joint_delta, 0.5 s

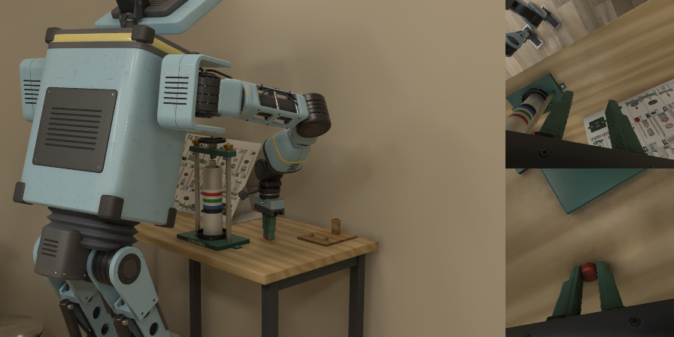R joints 98 30 -121 89 81 -54 94, 467 -184 16, 0 0 -100, 49 87 0, 19. L joints 109 50 -83 124 -85 96 -161, 389 203 308, 0 0 -100, 82 57 1, 42. Torso joints 472. Base. Camera -1302 -1256 570, 83 53 -16, 54 -84 0

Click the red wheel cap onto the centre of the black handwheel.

R613539532602563410474481 L503500502501502502501500 T499 B500500500
